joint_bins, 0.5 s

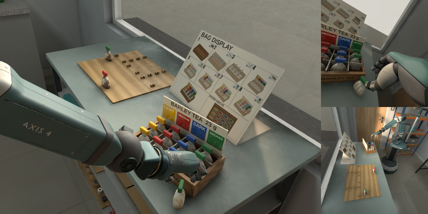R joints 66 2 132 -3 20, 286 -434 122, 29 -13 -95, 14 -98 17, 38, tips 15 20 125, 21 73 126, 4 74 126. Torso joints 473. Base. Camera -158 -341 642, 82 -6 -57, -4 -100 5

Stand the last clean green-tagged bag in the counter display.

124 153 128 103 125 82 128 134 128 128 122 128 128 122 128 128 128 128 128
